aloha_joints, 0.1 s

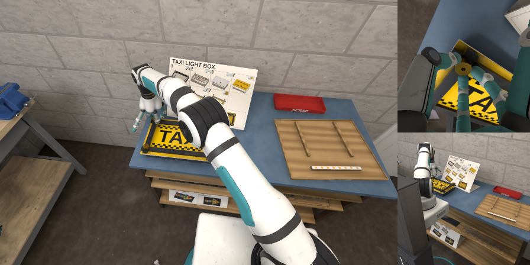R joints -42 64 47 0 69 151, 599 494 86, 0 0 -100, -32 -95 0, 22, tips 0 -20 146, 112 -37 130, 11 15 147, -12 14 146, -112 -36 130. Torso joints 718. Base. Head 8 53. Camera 16 200 796, 59 8 -80, 14 -99 0
[-0.742, 1.116, 0.812, -0.001, 1.207, 2.641, 0.14, 0.000, -0.020, 0.146, 0.112, -0.037, 0.130, 0.011, 0.015, 0.147, -0.012, 0.014, 0.146, -0.112, -0.036, 0.130, 0.718, 0.000, 0.000, 0.000, 0.140, 0.926]

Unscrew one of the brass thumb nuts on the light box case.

[-0.741, 1.118, 0.808, 0.000, 1.211, 2.195, 0.04, 0.000, -0.007, 0.139, 0.105, -0.034, 0.137, 0.006, 0.007, 0.141, -0.005, 0.008, 0.142, -0.106, -0.034, 0.135, 0.718, 0.000, 0.000, 0.000, 0.138, 0.926]
